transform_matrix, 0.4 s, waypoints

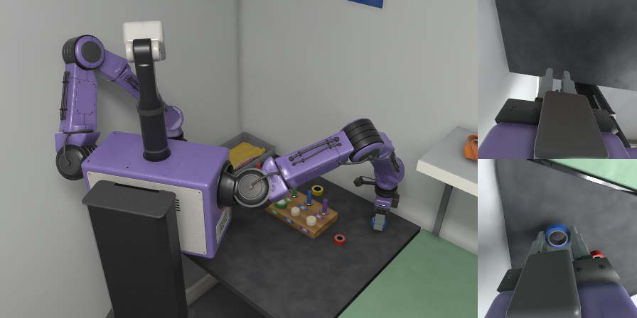R 432 -579 44, 0 0 -100, -100 6 0, 47. L 361 100 168, 0 0 -100, -48 -88 0, 20. Base. Camera -874 -492 1159, 79 24 -57, 28 -96 -2
right matrix: -0.059 -0.998 0.005 0.432 -0.998 0.059 0.002 -0.579 -0.003 -0.005 -1.000 0.044; gripper: 0.047
left matrix: 0.879 -0.476 0.000 0.361 -0.476 -0.879 0.001 0.100 0.000 -0.001 -1.000 0.168; gripper: 0.020
base: 0.000 0.000 0.000

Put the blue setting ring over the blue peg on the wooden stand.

right matrix: -0.059 -0.998 0.002 0.424 -0.998 0.059 0.003 -0.464 -0.003 -0.002 -1.000 0.114; gripper: 0.039
left matrix: 0.879 -0.476 0.001 0.361 -0.476 -0.879 0.000 0.100 0.000 -0.001 -1.000 0.168
